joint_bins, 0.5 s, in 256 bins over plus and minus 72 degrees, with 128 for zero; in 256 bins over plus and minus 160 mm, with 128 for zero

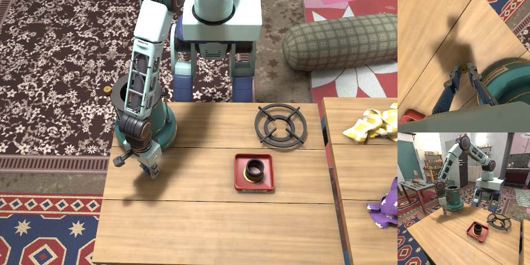R joints 20 57 -2 89 3 34 11, 535 -199 41, 0 0 -100, -56 -83 0, 22. Torso joints 388. Base. Camera 1042 11 1134, -51 -4 -86, -4 100 -3

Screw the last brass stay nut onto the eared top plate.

129 105 130 133 124 145 118 1 128 128 128 128
